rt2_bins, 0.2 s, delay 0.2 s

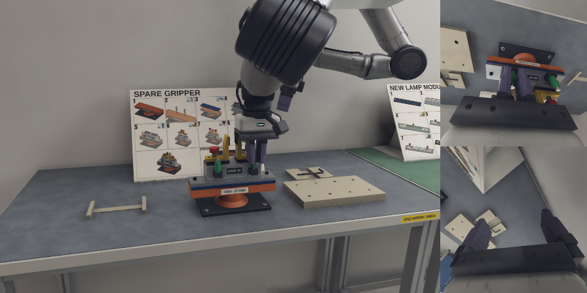R 189 -233 209, 23 0 -97, 0 -100 0, 94. L 245 164 142, 1 0 -100, 91 41 1, 12. Base. Camera 179 923 392, 19 -94 -28, -98 -20 0

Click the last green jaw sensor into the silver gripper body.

0 128 128 128 128 128 128 0 128 128 126 128 128 128 255 128 128 128
